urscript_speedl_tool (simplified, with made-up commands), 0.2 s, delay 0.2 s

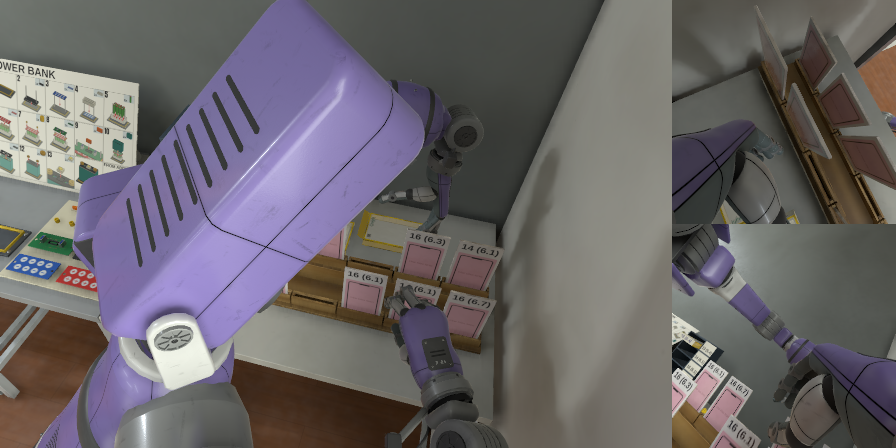R 120 608 386, -17 64 74, -11 -76 64, 24, tips 15 28 124, 24 66 126, 6 66 125, -10 40 66. L 163 682 662, -77 63 -7, -63 -75 19, 96, tips 15 16 121, 21 -106 124, 4 -110 124, -13 -110 120. Base. Camera 857, 3 72 69, 100 -5 0

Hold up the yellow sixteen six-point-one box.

right: speedl(in_tool([0.000, 0.000, 0.000, 0.00, 0.00, 0.00]), a=5)
right: rq_move(191)
right: set_thumb([0.000, 0.000, 0.000])
right: set_index([0.000, 0.000, 0.000])
right: set_middle([0.000, 0.000, 0.000])
right: set_ring([0.000, 0.000, 0.000])
left: speedl(in_tool([-0.053, 0.028, 0.096, 0.11, -0.42, 1.15]), a=5)
left: rq_move(0)
left: set_thumb([0.000, 0.000, 0.000])
left: set_index([0.000, 0.000, 0.000])
left: set_middle([0.000, 0.000, 0.000])
left: set_ring([0.000, 0.000, 0.000])
set_base([0.000, 0.000, 0.00])
